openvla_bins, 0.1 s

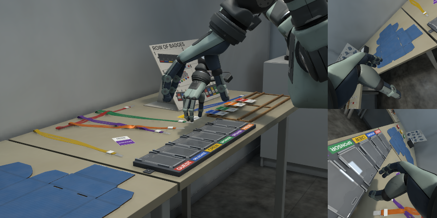R 104 24 1398, 0 97 25, -59 20 -78, 49, tips 13 9 105, 20 70 106, 5 70 105, -9 34 56. L 58 -24 745, 2 97 24, 98 3 -21, 81, tips 13 10 103, 18 -89 104, 3 -90 105, -11 -90 102. Base. Camera 427, -2 -97 -24

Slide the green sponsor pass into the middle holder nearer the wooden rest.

135 124 145 128 128 128 156 128 128 128 128 128 128 128 128 128 128 128 128 128 128 128 128 128 128 255 128 128 128 128 128 128 128 128 128 128 128 128 128 128 128
